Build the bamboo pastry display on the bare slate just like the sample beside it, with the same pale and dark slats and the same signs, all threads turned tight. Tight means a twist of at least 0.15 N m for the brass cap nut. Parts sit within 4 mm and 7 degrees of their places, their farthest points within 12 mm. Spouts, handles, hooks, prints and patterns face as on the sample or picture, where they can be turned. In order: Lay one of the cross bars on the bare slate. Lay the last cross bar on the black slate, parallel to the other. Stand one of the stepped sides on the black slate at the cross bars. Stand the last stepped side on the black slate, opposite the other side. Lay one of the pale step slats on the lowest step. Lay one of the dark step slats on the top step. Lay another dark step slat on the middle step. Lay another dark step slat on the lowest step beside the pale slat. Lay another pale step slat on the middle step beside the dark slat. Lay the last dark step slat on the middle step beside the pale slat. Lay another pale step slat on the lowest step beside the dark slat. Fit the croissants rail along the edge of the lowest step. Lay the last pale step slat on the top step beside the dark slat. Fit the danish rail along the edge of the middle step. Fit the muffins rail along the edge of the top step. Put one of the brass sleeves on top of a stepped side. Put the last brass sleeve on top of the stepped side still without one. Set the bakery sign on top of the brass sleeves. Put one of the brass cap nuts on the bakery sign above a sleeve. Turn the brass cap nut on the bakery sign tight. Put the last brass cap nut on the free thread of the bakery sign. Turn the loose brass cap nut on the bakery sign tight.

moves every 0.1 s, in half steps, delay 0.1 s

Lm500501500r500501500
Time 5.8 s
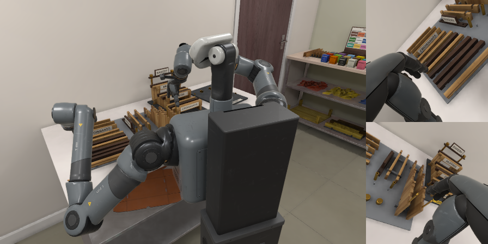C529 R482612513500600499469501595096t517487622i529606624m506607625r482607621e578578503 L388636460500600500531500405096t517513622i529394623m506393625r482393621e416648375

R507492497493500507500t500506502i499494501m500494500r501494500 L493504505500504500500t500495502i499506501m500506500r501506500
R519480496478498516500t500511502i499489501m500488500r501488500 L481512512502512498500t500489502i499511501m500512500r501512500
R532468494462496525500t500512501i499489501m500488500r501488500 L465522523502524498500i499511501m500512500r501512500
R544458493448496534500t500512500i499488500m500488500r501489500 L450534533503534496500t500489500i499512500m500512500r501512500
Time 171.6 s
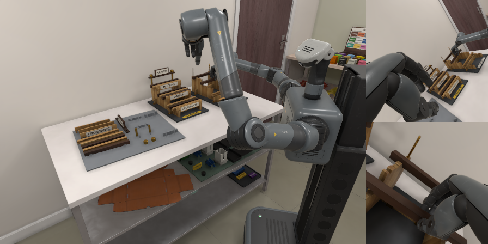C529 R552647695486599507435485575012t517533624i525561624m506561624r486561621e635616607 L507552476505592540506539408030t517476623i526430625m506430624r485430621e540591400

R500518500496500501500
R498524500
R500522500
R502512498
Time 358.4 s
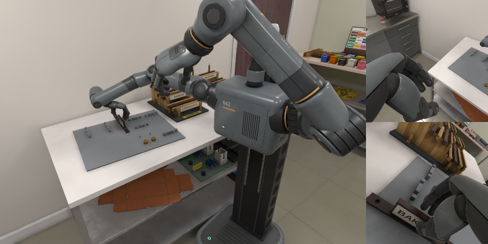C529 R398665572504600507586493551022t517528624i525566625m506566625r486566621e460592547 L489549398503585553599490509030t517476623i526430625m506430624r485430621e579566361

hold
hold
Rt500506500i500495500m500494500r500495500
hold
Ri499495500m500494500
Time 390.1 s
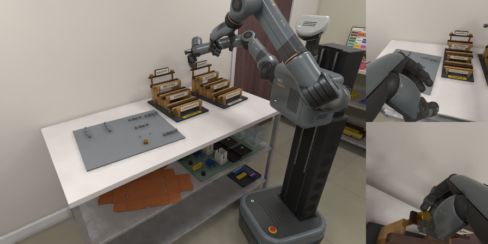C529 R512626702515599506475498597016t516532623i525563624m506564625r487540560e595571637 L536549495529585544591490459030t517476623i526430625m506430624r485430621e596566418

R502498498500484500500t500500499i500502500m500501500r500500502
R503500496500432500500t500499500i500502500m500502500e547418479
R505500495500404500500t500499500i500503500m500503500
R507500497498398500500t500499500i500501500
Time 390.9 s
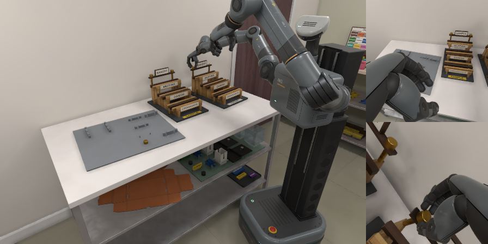C529 R513626702506599514415498553022t516529623i525566624m506568624r487540561e605561634 L536549495529585544591490459030t517476623i526430625m506430624r485430621e596566419

R504500501500424500500t500498500i500501500r500500502
R504500501500428500500t501501500m500497500r500500505
R500500498500454500500t501503500i500501500m500495500
R500500498500490500500i500501500
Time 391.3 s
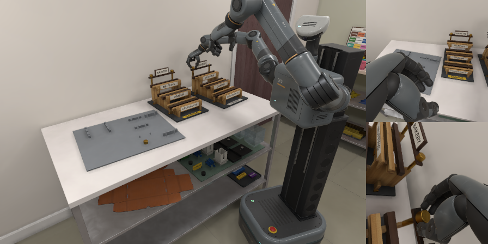C529 R513626701497599514400497501024t516527623i525567624m506568624r487540564e604569638 L536549495529585544591490459030t517476623i526430625m506430624r485430621e596566419

R500500500500530498500t501501500i500499500m500499500
R500498500500560498500t501513496i499493498m500494497r500500498
R498498498500572500500t503524492i499487497m500489495r500500497
R495500497502574500500t503529488i499485495m500485493
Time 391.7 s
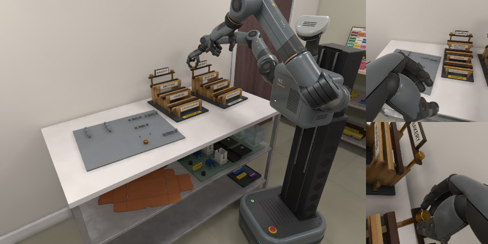C529 R513626702500599514401498517018t517531623i525566624m506565624r487540566e605566637 L536549495529585544591490459030t517476623i526430625m506430624r485430621e596566419

R493500496502572500500t503526489m500486494r500500497
R495500497500578500500t503526490i499486496m500486494r500500497
R494500499500590502500t504524491m500487495
R494500501502596502500t504521492i499489497m500488495r500500497
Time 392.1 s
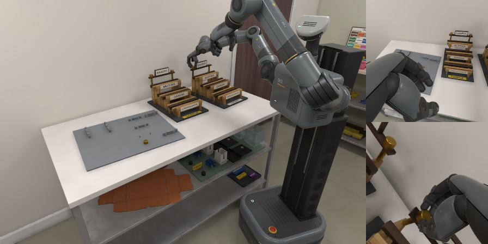C529 R513626702510599512426499567015t516533622i525565624m506564624r487540562e603561634 L536549495529585544591490459030t517476623i526430625m506430624r485430621e596566419

R495500503502600500500t504518493i499491497m500490496
R497500504500584500500t502510497i500495499m500495498r500500499
R502500502500548500500t500501500i500499500m500499500r500500501
R502500500500496500500t499500500i500501500m500501500r500500502
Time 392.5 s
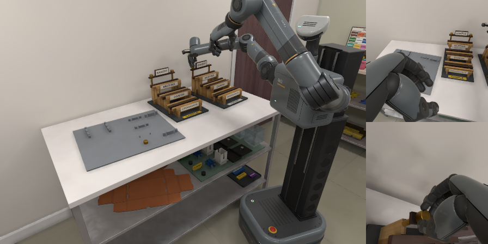C529 R512626702516599505485497599016t516532623i525564624m506564624r487540560e593575638 L536549495529585544591490459030t517476623i526430625m506430624r485430621e596566418

R503500496498442500500t500499500i500502500m500502500
R505500495498408500500i500503500m500503500
R507500495498400500500t500498500i500503500m500502500
R504500499500404502500i500502500m500502500
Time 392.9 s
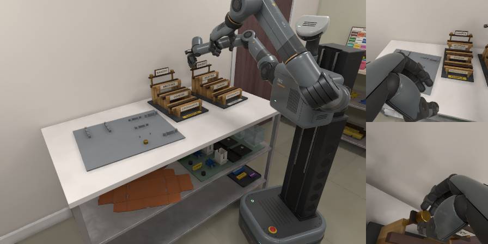C529 R513626702514599509455498589020t516530623i525567624m506566625r487540562e598565635 L536549495529585544591490459030t517476623i526430625m506430624r485430621e596566419

R502500500500414502500
R504498501500424500500
R506498501500426500500t500498500i500499500r500500501
R506500501500424500500t501498500r500500503
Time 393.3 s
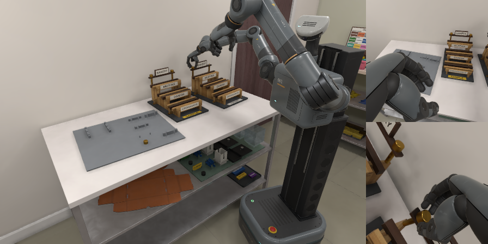C529 R513626702505599514410498544024t516528623i526569624m506568625r487540562e605561635 L536549495529585544591490459030t517476623i526430625m506430624r485430621e596566419

R504500501500426500500t501497500r500500504
R500500498500448500500
R498498498500478500500
Rr500500501
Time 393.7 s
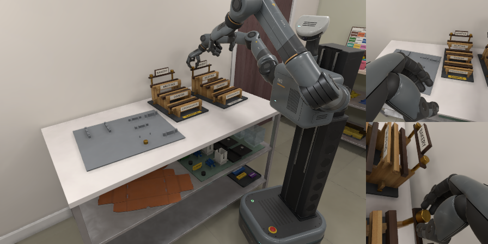C529 R513626701496599514400496495026t516525623i525568624m506568625r487540565e603569638 L536549495529585544591490459030t517476623i526430625m506430624r485430621e596566419

Ri500501500
Rt500500501r500500501
hold
R500502502
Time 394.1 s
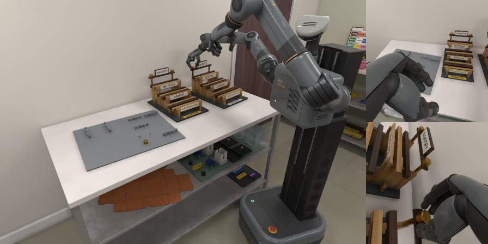C529 R513625701496599514400497494027t516525623i525569624m506568625r487540566e603569638 L536549495529585544591490459030t517476623i526430625m506430624r485430621e596566419

hold
hold
hold
R500500500t501506500i500496500m500495500
R500500500500506500500
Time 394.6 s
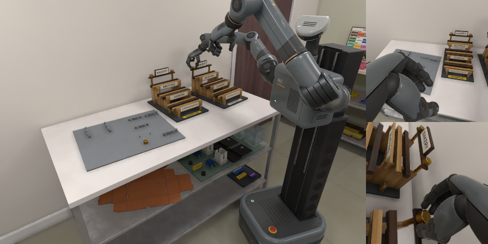C529 R513625701496599514400497494027t516525624i526569624m506568625r487540567e602570639 L536549495529585544591490459030t517476623i526430625m506430624r485430621e596566419

R500502500500532500500i500496500m500495500
R500500500500560500500t500502499i500501500m500499499
R498498498500572500500t500507497i500498499m500497498r500500499
R496500497500574500500t501513496i500495498m500494497r500500497
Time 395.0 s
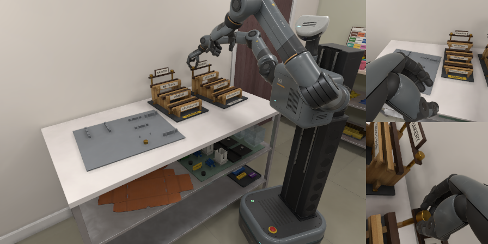C529 R513626702500599514402498517019t517529624i525566625m506565625r487540567e605566637 L536549495529585544591490459030t517476623i526430625m506430624r485430621e596566419

R494500499502574500500t502516495i499492498m500491497
R494500499502578500500t503520493i499489497m500488495r500500497
R494500499500588500500t503521492m500488495r500500497
R496500501500598502500t502520493r500500497
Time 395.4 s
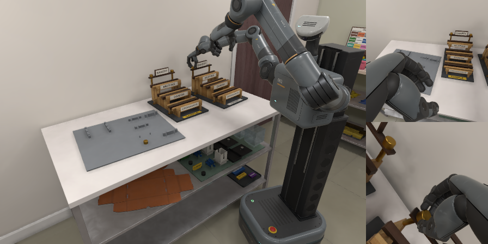C529 R513626702509599513426498567016t517532623i525565624m506565624r487540564e603560633 L536549495529585544591490459030t517476623i526430625m506430624r485430621e596566419

R495500503502602502500i499491497r500500497
R499500504502586500500t501511497i500495499m500494498r500500499
R504500503500548500500t500501500i500499500m500499500r500500502
R502500500500494500500t500499500i500501500m500501500
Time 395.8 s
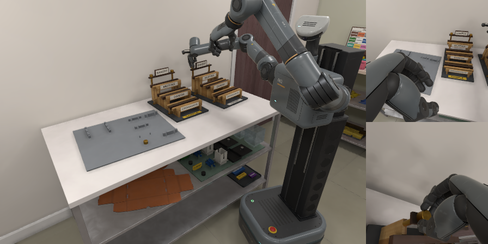C529 R512626702516599505485497599016t517532623i525564624m506565624r487540560e593575638 L536549495529585544591490459030t517476623i526430625m506430624r485430621e596566418

R501500496500440500500t501499500i500502500m500502500
R505500495500408500500t501499500i500503500m500503500e548400467
R509498498498402500500
R506500501498404502500
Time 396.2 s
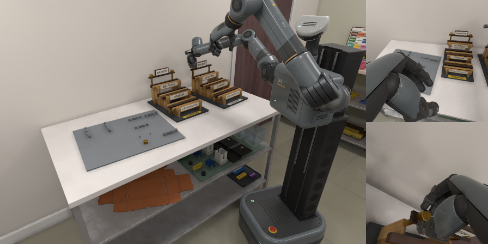C529 R512626702514599510455497589021t517530623i525567624m506567625r487540563e598564634 L536549495529585544591490459030t517476623i526430625m506430624r485430621e596566419

R504500503500416502500
R504498503500424502500t500499500
R506496501500426500500t500498500r500500501
R504498499500424500500
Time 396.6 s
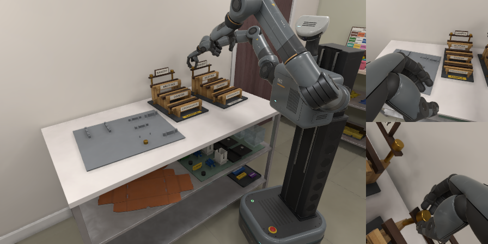C529 R513626702506599514414498550022t517529623i525568624m506568625r487540563e605562635 L536549495529585544591490459030t517476623i526430625m506430624r485430621e596566419

R502500500500424500500t500500501i500502501m500498500r500500504
R500500498500448500500t500503501m500495500
R500500498500480500500t500503500i500501500m500495500
R500500500500522498500t500507498i500495499m500496499r500501500
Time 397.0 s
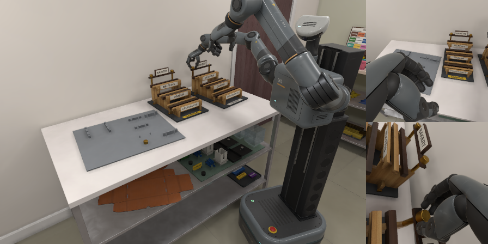C529 R513626701496599514400496496023t517529624i526570625m506566625r487540566e603569638 L536549495529585544591490459030t517476623i526430625m506430624r485430621e596566419

R500500500500556498500t501513496i499491498m500495497r500500497
R498498498500572500500t501514495i499491498m500493497
R496498497500574500500t502516495i499492498m500492497r500500497
R495498497502574500500t502518494i499490497m500491496r500500497
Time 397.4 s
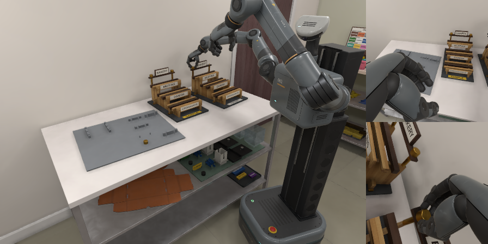C529 R513626702502599514404498528017t517532623i525566624m506565624r487541564e605564636 L536549495529585544591490459030t517476623i526430625m506430624r485430621e596566419

R495498497502576500500m500491496r500500497
R494500499502586502500r500500497
R494500501502596502500t502517495i499491498m500491497r500500497
R494498501502598500500t503516495m500492497
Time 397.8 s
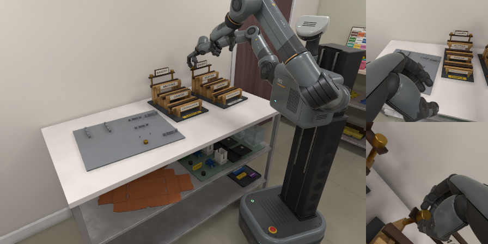C529 R513626702511599511436498577016t516532623i525565624m506564624r487541561e601561634 L536549495529585544591490459030t517476623i526430625m506430624r485430621e596566419

R495498503500590500500t502512497i500494499m500494498
R501500504500556500500t501504499i500498499m500498499r500500501
R504500501500512500500t500500499i500501500m500501500
R503498496500460500500t500500499i500502500m500502500
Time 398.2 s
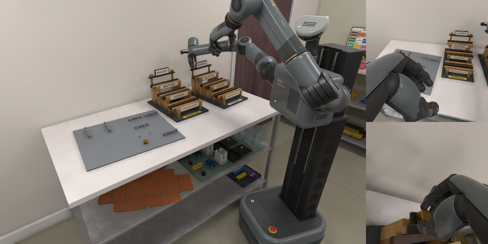C529 R512626702516599504490497599017t516531623i525565624m506564624r487541559e592578639 L536549495529585544591490459030t517476623i526430625m506430624r485430621e596566419

R503500496498422500500t500499500i500503500m500502500
R505500495498406500500t500499500i500503500m500502500
R507498497498404502500t500498500
R506498501500410502500t500499500m500501499
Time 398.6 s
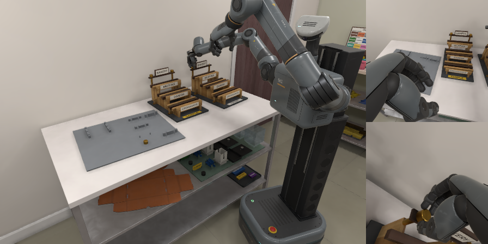C529 R513626702513599510446498584022t516530623i525568624m506567625r487541560e599562633 L536549495529585544591490459030t517476623i526430625m506430624r485430621e596566419

R504498503500420502500m500501499
R504500503500426500500i500499500
R504500501500426500500t500498500i500498500r500500501
R504500499500424500500t500497500m500500501r500500504
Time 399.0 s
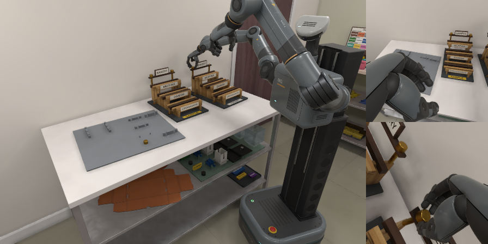C529 R513626702503599514407498538024t516529623i526569624m506568624r487541560e605562635 L536549495529585544591490459030t517476623i526430625m506430624r485430621e596566419

R502498498500434500500t501503500i500497500m500497501r500500507
R500500498500464500500t501503500i500496500
R500500500500502498500i500496500m500495500r500500503
R500500500500540498500t500499500i500501500m500499500
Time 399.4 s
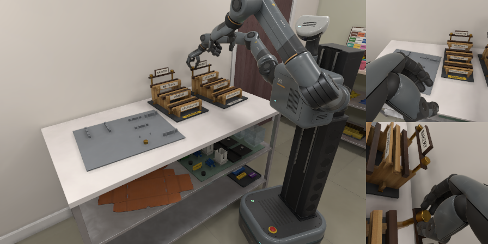C529 R513626701496599513400496496022t516528623i525567624m506567625r487540565e602569638 L536549495529585544591490459030t517476623i526430625m506430624r485430621e596566419

R500500498500564500500t501509498i500496499m500495498r500500498
R498500498500572500500t502520493i499492497m500491496r500500497
R496500497502574500500t503525491i499488496m500487494
R495500497502574500500t502521492r500500497
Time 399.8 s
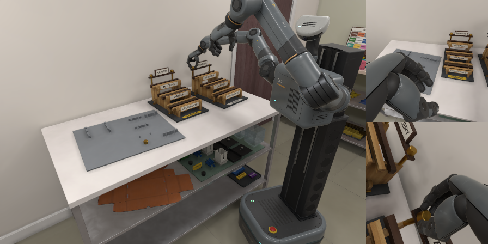C529 R513626702503599513406498534017t517532623i525565624m506566625r487541565e605563636 L536549495529585544591490459030t517476623i526430625m506430624r485430621e596566419

R494500499500582500500t502521492m500487495r500500497
R494500501500592500500t502520493i499490497
R494500501502594502500t503519493r500500497
R495498503502594502500t503518494i499491498m500488495
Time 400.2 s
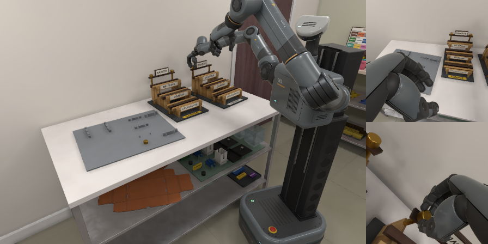C529 R513626702511599511436499577015t517533622i525564624m506565624r487541562e600562633 L536549495529585544591490459030t517476623i526430625m506430624r485430621e596566419

R499498504502576500500t501510497i500495499m500493498r500500499
R504500503500542500500t500501500i500499500m500499500r500500501
R502500498500498500500t500499500i500501500m500501500r500500502
R501500494500450500500i500502500m500502500
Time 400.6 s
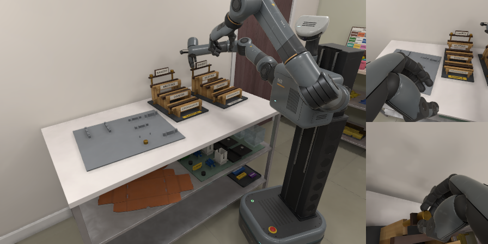C529 R512626702516599504491497600017t516531623i525564624m506566625r487541560e592578639 L536549495529585544591490459030t517476623i526430625m506430624r485430621e596566419

R505500495498420500500t500499500i500503500m500502500
R507498497498410500500m500502500
R504498499498406502500
R504500501500412502500i500500499
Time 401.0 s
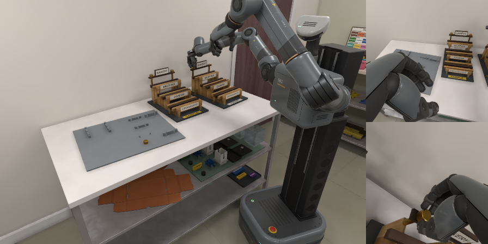C529 R513626702513599511445498584021t517530623i525567624m506568625r487541562e598561633 L536549495529585544591490459030t517476623i526430625m506430624r485430621e596566419

R505498503500420502500
R505498503500424500500t500497500r500500502
R504498501500424500500i500500501
R504500499500424500500i500499501
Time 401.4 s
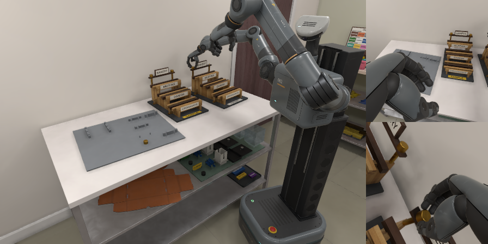C529 R513626702503599514407498536023t516529623i525568623m506569625r487541562e605562635 L536549495529585544591490459030t517476623i526430625m506430624r485430621e596566419

R500500498500438500500t500503501m500494500r500500504
R498500498500468500500i500496501
R500500500500506500500t500501500i500498500m500497499
R500500500500544498500t501506498i500497499m500497498r500500499
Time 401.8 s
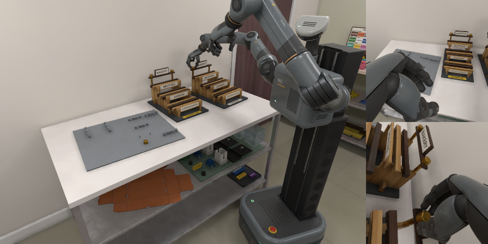C529 R513626701496599514400497494020t516529624i525566625m506565625r487540566e602569638 L536549495529585544591490459030t517476623i526430625m506430624r485430621e596566419

R500500500500566498500t502513496i500494498m500495497r500500497
R498498498500574500500t502515495i499493498m500493497
R495498497502574502500t502518494i499490497m500490496r500500497
R495500497502574502500t502518494r500500497
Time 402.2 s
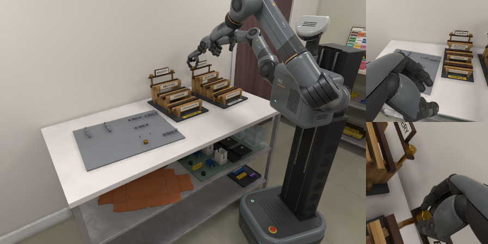C529 R513626702504599514407499536017t517532623i525565624m506565624r487541564e605563635 L536549495529585544591490459030t517476623i526430625m506430624r485430621e596566419

R495500497500582500500i499490497m500489496
R494500499500592500500r500500497
R494500501502590500500t502517494m500490496
R496498501502584500500t502516495r500500497
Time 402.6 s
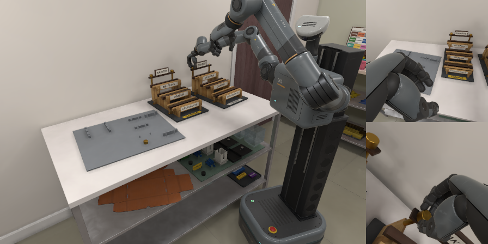C529 R513626702511599510438499578016t516532623i525564624m506565624r487541562e599561633 L536549495529585544591490459030t517476623i526430625m506430624r485430621e596566419

R499498504502572500500t501511497i500494499m500494498r500500499
R505498505500544500500t500503500i500499500m500498500r500500501
R504498501500506500500t500499500i500501500m500501500
R501500496500464498500i500502500m500501500
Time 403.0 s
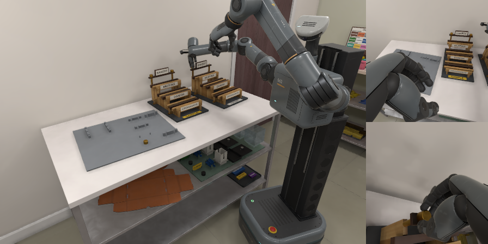C529 R512626702516599504490497600017t516531623i525564624m506565624r487541559e592578639 L536549495529585544591490459030t517476623i526430625m506430624r485430621e596566419

R501500494500436498500t501499500i500503500m500502500
R505500495498422500500t500499500i500503500m500502500
R507500497498414502500t500498500
R506498501500412502500m500501499
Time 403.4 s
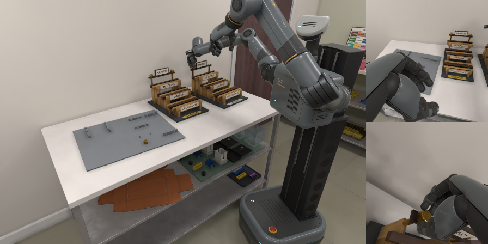C529 R513626702514599509453498588022t516529623i525567625m506567625r487541560e597562633 L536549495529585544591490459030t517476623i526430625m506430624r485430621e596566419

R505498503500416502500m500501499
R504498501500424500500i500499500
R504498501500426500500t500499500i500499500r500500503
R504500501500426500500t500498500i500501500m500500501r500500505
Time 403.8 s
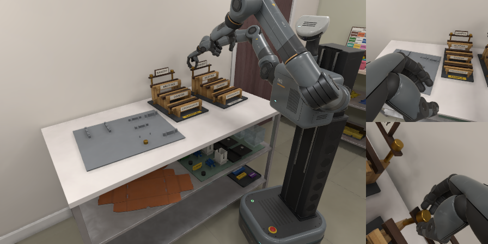C529 R513626702504599514411498545024t516528623i525568624m506568624r487541560e604560634 L536549495529585544591490459030t517476623i526430625m506430624r485430621e596566419

R502500500500424500500
R500500498500444500500
R500498498500474500500
Rt501499500r500500501
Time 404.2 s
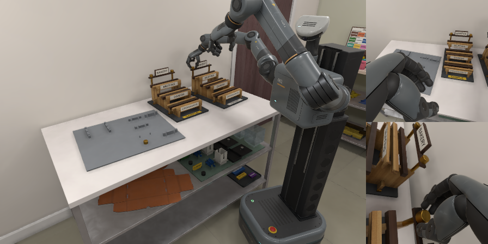C529 R513626701496599513400496496026t516526623i525569624m506569625r487541565e602569638 L536549495529585544591490459030t517476623i526430625m506430624r485430621e596566419

hold
hold
Rr500500501
R500502500t500503500i500497500m500496500
